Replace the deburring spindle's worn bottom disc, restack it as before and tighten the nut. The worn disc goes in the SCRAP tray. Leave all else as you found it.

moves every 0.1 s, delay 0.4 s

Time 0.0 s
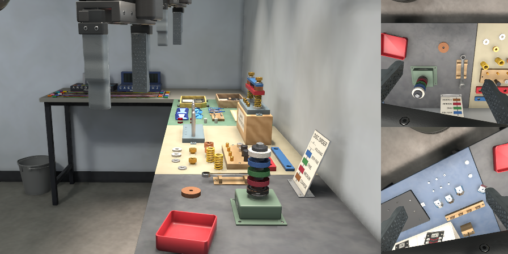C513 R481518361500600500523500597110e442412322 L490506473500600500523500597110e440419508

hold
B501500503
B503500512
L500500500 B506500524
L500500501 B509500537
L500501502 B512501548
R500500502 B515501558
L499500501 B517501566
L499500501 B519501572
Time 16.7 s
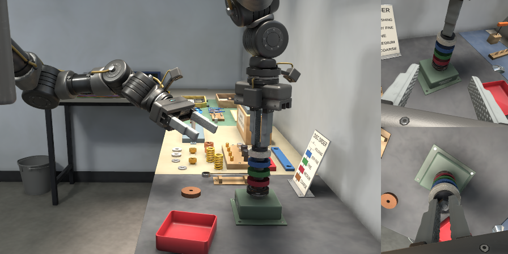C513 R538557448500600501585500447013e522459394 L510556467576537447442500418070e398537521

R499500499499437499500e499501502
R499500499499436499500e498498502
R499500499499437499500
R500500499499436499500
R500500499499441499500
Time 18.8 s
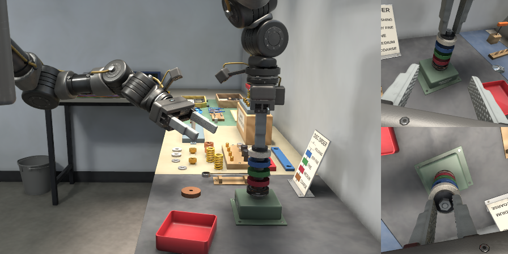C513 R537557448500600500534500594023e521457395 L510556467576537447442500418070e398537521

R500500500500563500500
R500500500500563499500
R499501500500563500500e502511499
R500500500500563500500e502504498
R500500499500563500500e500501500
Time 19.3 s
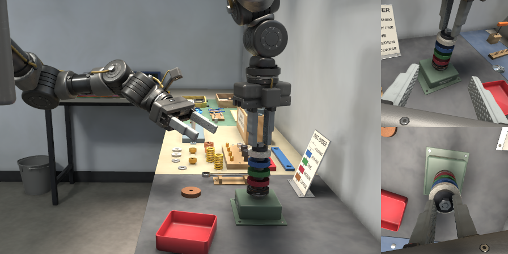C513 R538557448500600500599500514023e524465392 L510556467576537447442500418070e398537521

R500500499500563499500e499499501
R500499500500564500500e500499500
R500499500500564500500e500500500
R500500500500564500500e501501499
R500501500500563500500e500500500
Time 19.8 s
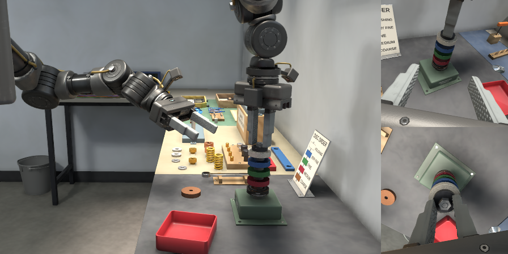C513 R538557448500600500559500419023e525468392 L510556467576537447442500418070e398537521

R500499500500563500500e500499500
R500499500500563500500e500500500
R499500500500563500500e500501500
R500500500500563500500e500500500
R500500500500564500500e500500500
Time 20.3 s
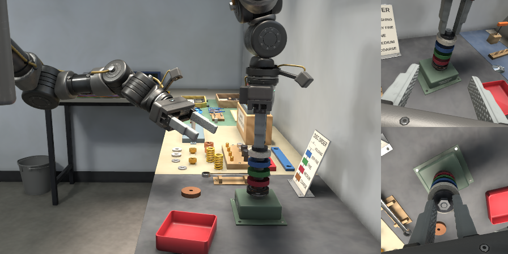C513 R538557448500600500455500411023e525468392 L510556467576537447442500418070e398537521

R500500500500564499500e500499500
R499500500500563500500e500499500
R500500500500550500476
R501500499500527500500
R500500499500508500500
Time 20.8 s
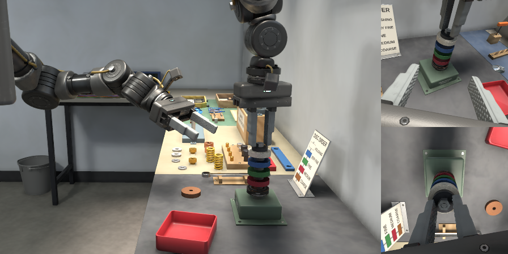C513 R538557448500600500400500499023e525468392 L510556467576537447442500418070e398537521

hold
hold
hold
R499499500500487500500e498493502
R499499500500464500500
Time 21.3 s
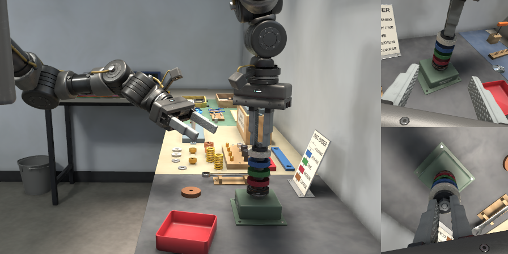C513 R538557448500600500415500553014e525468392 L510556467576537447442500418070e398537521

R499499500500445500500
R499499500500437500500
R499499500500436500500e494483505
R499499500500436500500
R499499500500437500500e495490505
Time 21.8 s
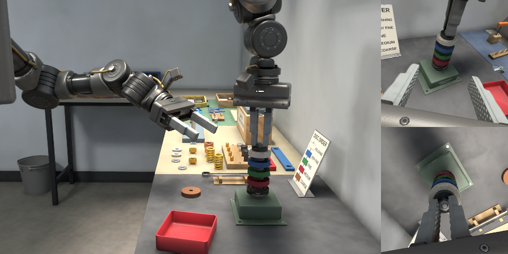C513 R538557448500600500401500514013e524465392 L510556467576537447442500418070e398537521

R499499500499437500500e499499501
R499499500499436500500
R499499500499437500500e499499501
R499499500499436500500e499500501
R499499500499437500500e500501500
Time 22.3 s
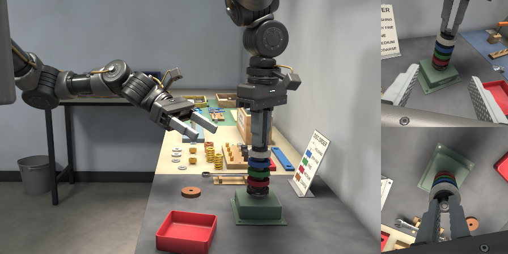C513 R538557448500600500442500419013e522460393 L510556467576537447442500418070e398537521

R499499500499437500500e499500501
R499499500499437500500e499500501
R499499499499437500500e500501500
R499499499499436500500
R499499499499436500500e498498502
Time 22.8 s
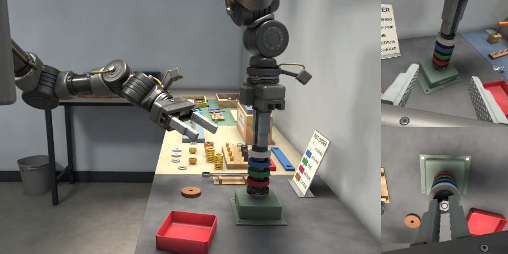C513 R538557448500600500546500411013e522459394 L511556467576537447442500418070e398537521

R499499499499437499500e500501500
R499499499499437499500e501504500
R499499499500436500500
R499499499500436500500e499498501
R499499499500437499500e499498501
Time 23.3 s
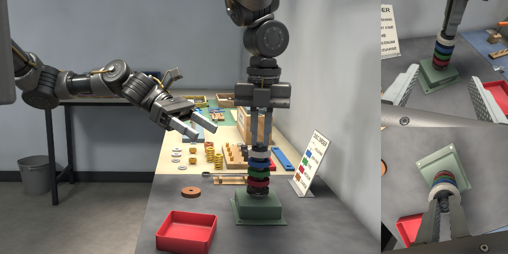C513 R538557448500600500600500499013e522459394 L510556467576537447442500418070e398537521

R499499499500437500500
R499499500500436500500
R500499500500449500500
R500499500500473500500
hold
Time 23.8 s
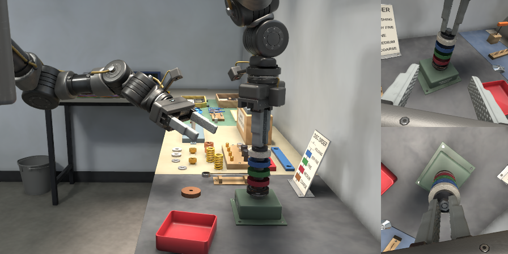C513 R538557448500600500547500588013e522458394 L511556467576537447442500418070e398537521

hold
hold
R500499499500500499510
hold
hold
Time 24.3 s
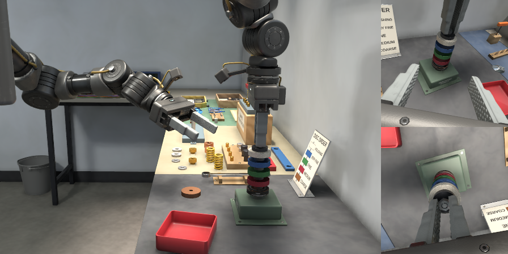C513 R538557448500600500503500600013e520455395 L510556467576537447442500418070e398537521

hold
R500500500500504500500
R500501500500524500500
R500501500500547500500
R500500500500560500500
R500500500500563500500
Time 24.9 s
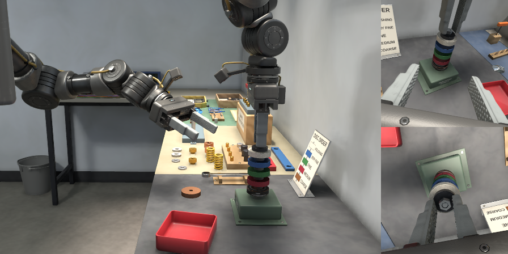C513 R538557448501600500503500600023e520455395 L510556467576537447442500418070e398537521

R499500500501563500500
R499500500501564500500
R500499500500563500500
R500500500500564500500
R500500500500563500500e502510499
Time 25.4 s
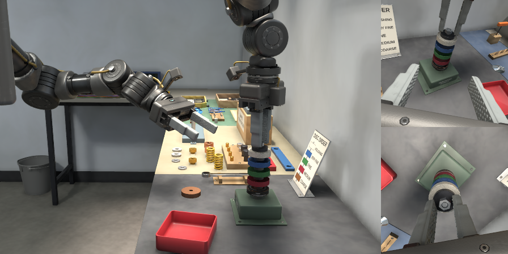C513 R538557448500600500577500563023e523462393 L510556467576537447442500418070e398537521

R500500500500563500500e501503499
R500500500500563500500e500500500
R500500499500564500500e500501500
R500499500500564500500e500500500
R500500500500564500500e500500500
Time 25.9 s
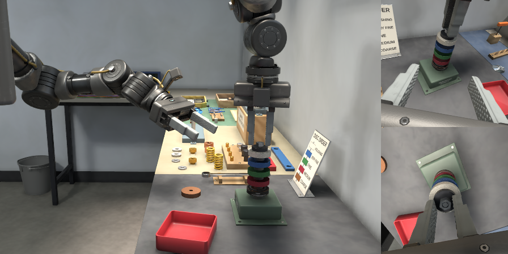C513 R538557448500600500592500461023e525467392 L510556467576537447442500418070e398537521

R500500500500563500500e500500500
R500500500500563500500e500499500
R500500499500563500500e500500500
R500500500500563500500e500500500
R500500500500563500500e500500500
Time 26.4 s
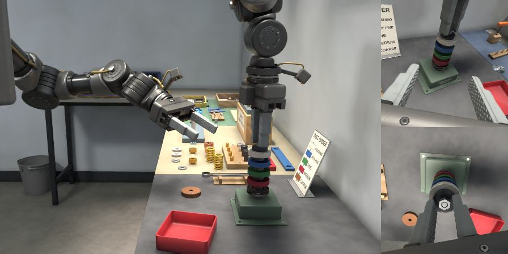C513 R538557448500600500507500400023e525467392 L510556467576537447442500418070e398537521

R500500500500564500500e500500500
R499499500500564500500e500501500
R499500499500564500500e500501500
R500500500500563500500e500499500
R500500500500560500476
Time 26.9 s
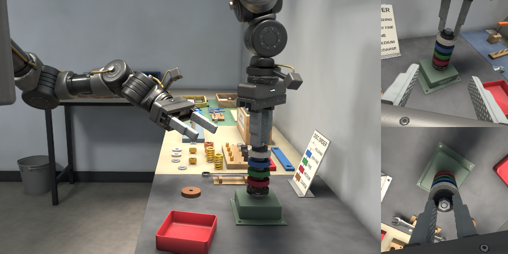C513 R538557448500600500415500447023e525467392 L510556467576537447442500418070e398537521

R500499500500539500500
R500500499500516500500
hold
hold
hold
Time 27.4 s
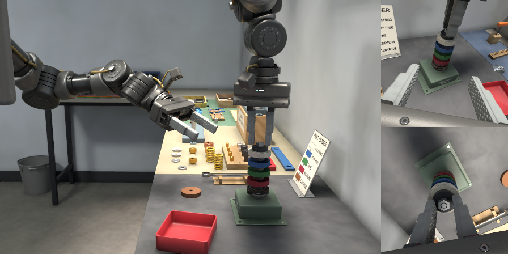C513 R537557448500600500412500547023e525469392 L510556467576537447442500418070e398537521

R500500500500496500500
R500500500500476500500e498492502
R500500500500453500500
R499500500500439500500
R499500500500437500500e495484504
R499500500500437500500
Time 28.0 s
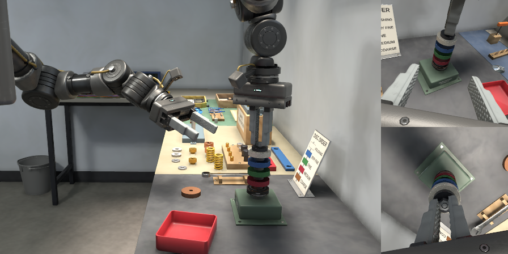C513 R538557448500600500413500549013e525468392 L510556467576537447442500418070e398537521

R499500500500437500500
R499500500499436500500
R499500500499437500500e498497502
R499500500499437500500e500503501
R499500500499437500500
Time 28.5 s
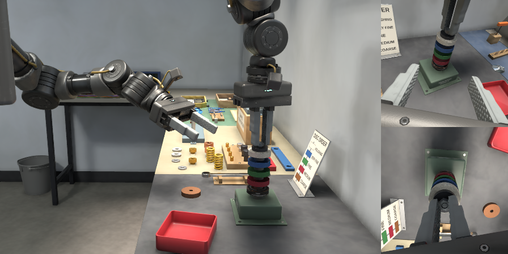C513 R538557448500600500413500451013e523460393 L510556467576537447442500418070e398537521

R499500500499437500500e499500501
R499500500499437500500e500501500
R499500499499437500500e500501500
R499500499499436500500e499500501
R499500499499436500500e500501500
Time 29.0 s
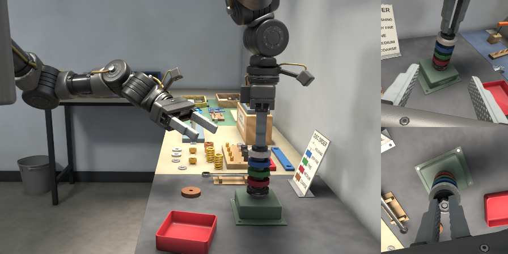C513 R538557448500600500503500400013e522459394 L510556467576537447442500418070e398537521

R499500499499437500500e499499501
R499500499499437500500e499499501
R499500499499436500500e499500501
R499500499499436500500e500502500
R499500499500436500500e500500500
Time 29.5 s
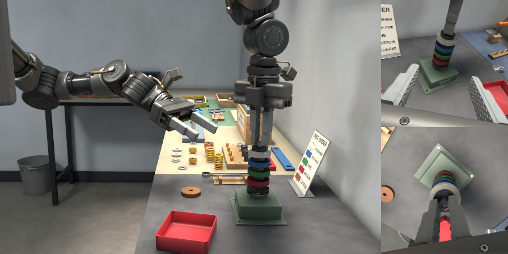C513 R538557448500600500590500457013e522459394 L510556467576537447442500418070e398537521

R499500499500437499500e499498501
R500500499499437499500
R500500499500437500500
R500500499500441500500
R500500499500461499500
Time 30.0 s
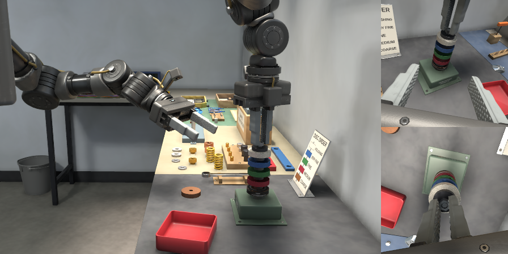C513 R538557448500600500580500560013e522459394 L510556467576537447442500418070e398537521

R500500499500483500500
hold
hold
R500500500500501500510
hold
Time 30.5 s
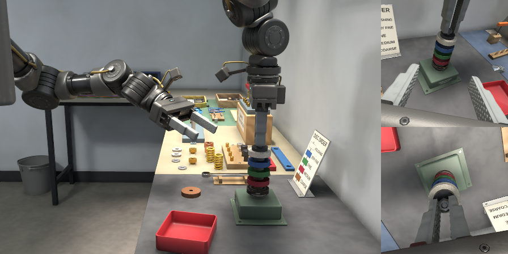C513 R538557448500600500504500600013e520454395 L510556467576537447442500418070e398537521

hold
hold
R500500500500504499500
R500500500500524499500
R499500500500547500500
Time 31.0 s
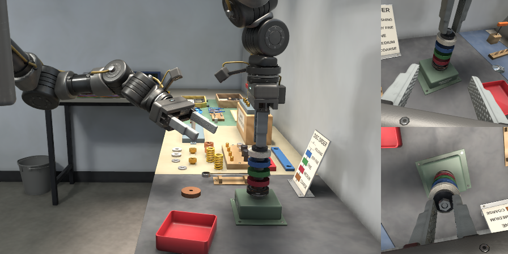C513 R538557448500600500503500600023e520454395 L510556467576537447442500418070e398537521

R500500500500560500500
R501500499500563500500
R501500499500564500500
R500499500500563500500
R500499500500563500500
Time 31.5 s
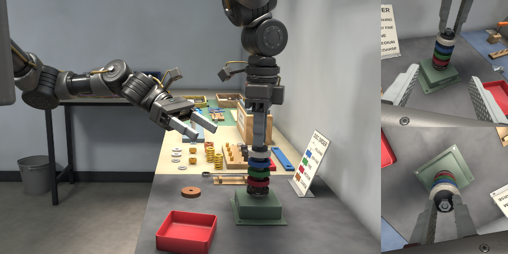C513 R537557448500600500552500585023e521458394 L510556467576537447442500418070e398537521

R500500500500563500500
R500500500500563499500
R499501500500563499500e503506497
R499500500500563500500e501501499
R500500500501563500500e499497501
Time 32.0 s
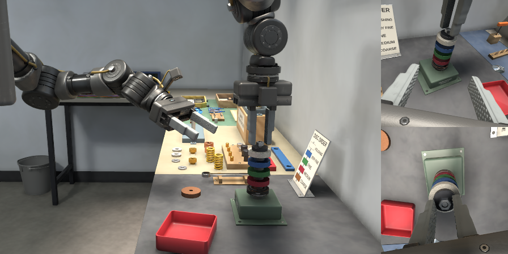C513 R538556448500600500600500492023e524465392 L510556467576537447442500418070e398537521

R500500500500563500500
R500500500500563500500e500500500
R500500499500563500500e500499500
R500499500500564499500e499497501
R499500499500564500500e500500500
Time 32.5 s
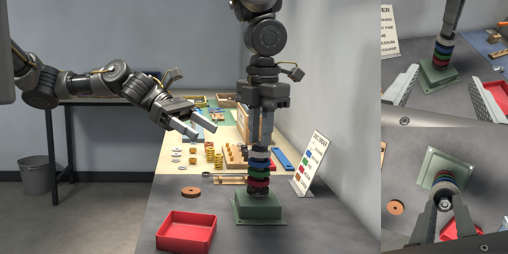C513 R538557448500600500540500408023e525467392 L510556467576537447442500418070e398537521

R500500500500564500500e500500500
R501500500500563500500e500500500
R500500500500563500500e500501500
R500499500500564500500e500500500
R500499500500563500500e500499500
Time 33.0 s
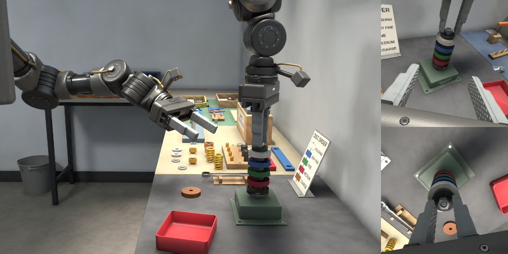C513 R537557448500600500437500423023e525467392 L510556467576537447442500418070e398537521

R500500500500563500500e500499500
R499500499500559500477e500500500
R499500499500539500500
R500500500500517500500
hold
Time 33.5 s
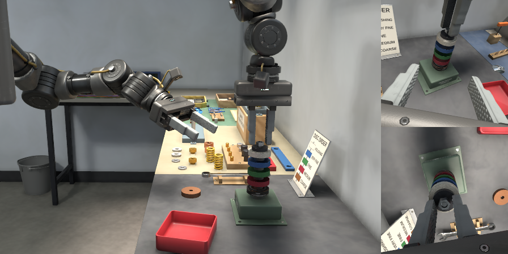C513 R538556448500600500402500520023e524467392 L510556467576537447442500418070e398537521

R499500500500496500500
R499500500500476500500
R499500500500453500500e497487502
R499500500500439500500
R499500500500437500500
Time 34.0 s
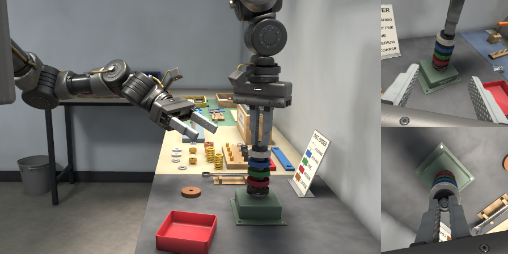C513 R538556448500600500414500551013e525467392 L510556467576537447442500418070e398537521

R499500500500436500500
R499500500500436500500
R499500500500436500500e497494503
R499500500499436500500e498498502
R499500500500437500500e499498501
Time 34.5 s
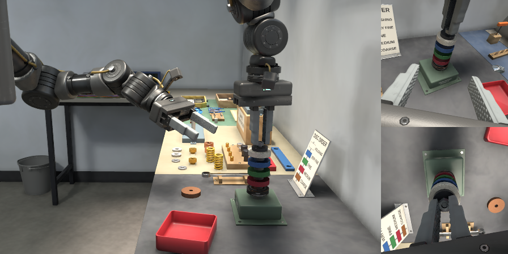C513 R538556448500600500408500461013e523461393 L510556467576537447442500418070e398537521

R499500500500436500500e499498501
R499500500499436500500e499500501
R499500500499436500500e500502500
R499500500499436500500e499500501
R499500499499437500500e499499501
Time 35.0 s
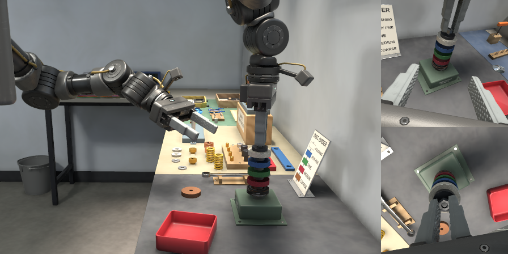C513 R538556448500600500492500400013e522459394 L510556467576537447442500418070e398537521

R499500499500436500500e500499500
R499500499500437500500e500501501
R499500499500436500500e500500500
R499500499500437500500e500500500
R499500499500437500500e500500500
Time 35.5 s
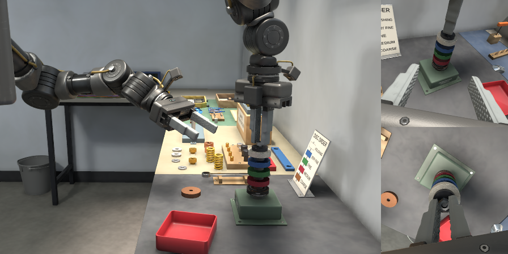C513 R538556448500600500585500447013e522459394 L510556467576537447442500418070e398537521

R499500499500436500500e501501499
R499500499500437500500e501503500
R499500499500437500500
R500500499500437500500
R500500499500441500500
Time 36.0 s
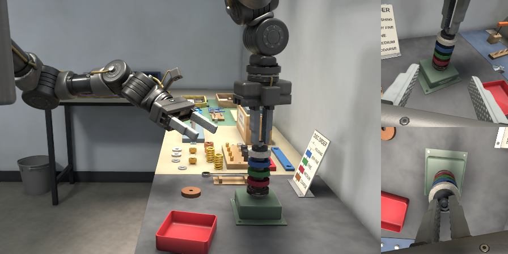C513 R538556448500600500586500551013e522458394 L510556467576537447442500418070e398537521

R500500499500461500500
R500500500500483500500
hold
hold
R500500500500500500500
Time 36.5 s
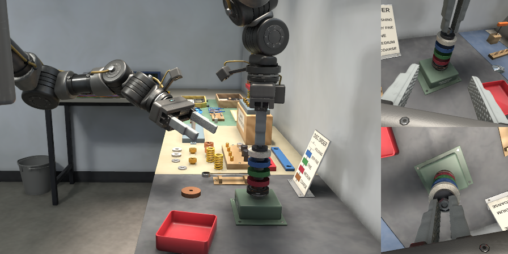C513 R538556448500600500506500600013e520455395 L510556467576537447442500418070e398537521

hold
R500500499500500500510
R500500499500500500509
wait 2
R500500500
hold
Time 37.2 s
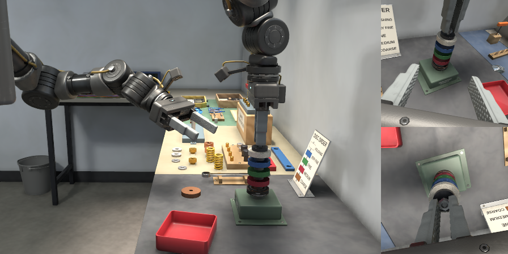C513 R538556448500600500503500600013e520455395 L510556467576537447442500418070e398537521

R500500500500513500500
R500500500500536500500
R500500500500555500500
R500500500500563499500
R500500500500564499500
R500500500500563500500
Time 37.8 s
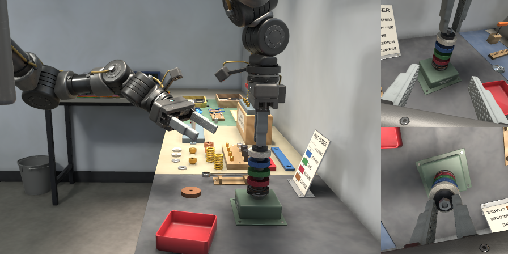C513 R538556448500600500514500599022e521456395 L510556467576537447442500418070e398537521

R500500500500563500500
R500500500500563500500
R500499500500564499500
R500500500501564500500e503508497
R500500500501563500500e500501500
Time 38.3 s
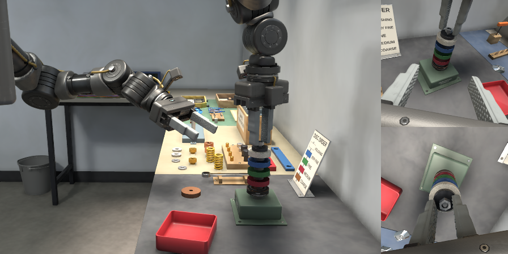C513 R538556448500600500593500536022e524463393 L510556467576537447442500418070e398537521

R500500500500562500500e500499500
R499500500500563500500e500500500
R499500500500564500500e500500500
R500500499500564500500e500500500
R500499499500563500500e500500500
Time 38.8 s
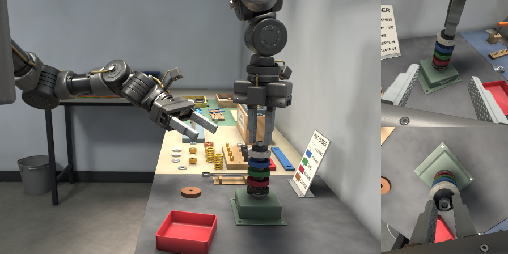C513 R538556448500600500575500434022e525467392 L510556467576537447442500418070e398537521

R500500500500563500500e500500500
R500500500500563500500e499498501
R500500500500564500500e499498501
R500500500500563500500e500501500
R500500500500564500500e501502499
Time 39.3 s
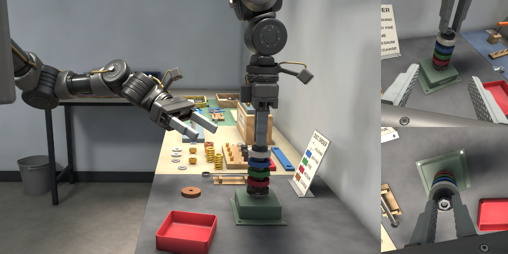C513 R537556448500600500476500403022e525467392 L510556467576537447442500418070e398537521

R500500500500564500500e500500500
R500500499500564500500e500500500
R499500500500563500500e500501500
R500499500500551500477
R500500500500528500500
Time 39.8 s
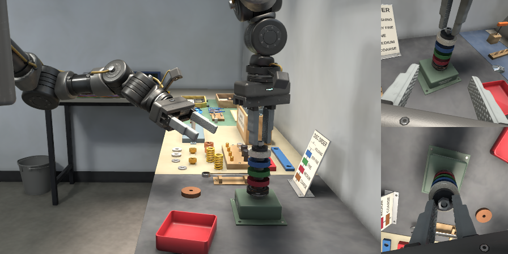C513 R538556448500600500403500477022e525467392 L510556467576537447442500418070e398537521

hold
hold
R499500500500486500500
R499500500500464500500
R499500500500446500500e497485502
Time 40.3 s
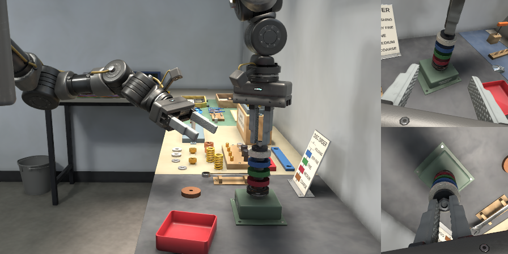C513 R538556448500600500415500553014e525468392 L510556467576537447442500418070e398537521

R499500500500439500500
R499500500500437500500
R499499500499437500500
R499499500499437500500
R499499500500437500500e497492502
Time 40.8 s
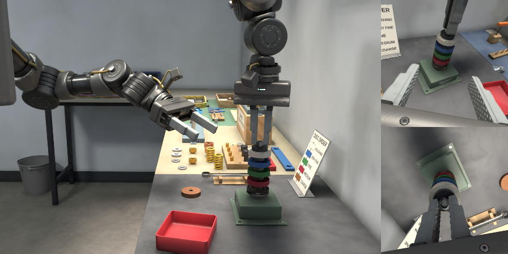C513 R538556448500600500400500504014e524463392 L510556467576537447442500418070e398537521

R499499500500438500500e498496502
R499499500499437500500e499500501
R499499500499437500500e499500501
R499499500499438500500e499500501
R499499500499438500500e499499501
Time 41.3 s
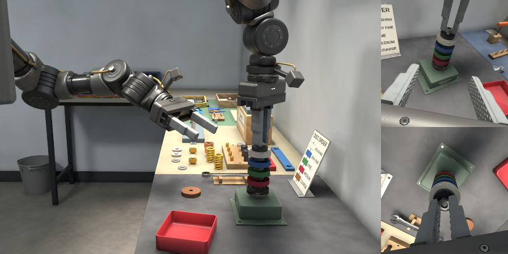C513 R538556448500600500449500414014e522459393 L510556467576537447442500418070e398537521

R499499500499437500500e499500501
R499499500499437500500e499500501
R499499499500438500500e500500500
R499499499500438500500e500499500
R499499499500437500500e499498501
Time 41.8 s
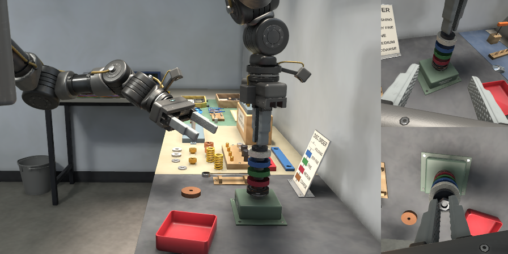C513 R538556448500600500552500414014e522459394 L510556467576537447442500418070e398537521

R499499499500437500500e499499502
R499499499500438500500e500499500
R499499500500438500500e500500500
R499499500500438500500e500500500
R499497500500450500500e501501499
